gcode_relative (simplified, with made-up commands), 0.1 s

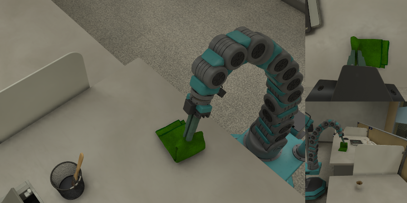R 508 -106 949, 38 14 -91, -23 -94 -24, 6. Camera 944 204 1851, -40 -43 -81, -75 66 1

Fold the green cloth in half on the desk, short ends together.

G91 G1 X-3.8 Y-15.3 Z-3.8 A3.8 B-0.9 C-0.4 S4.8
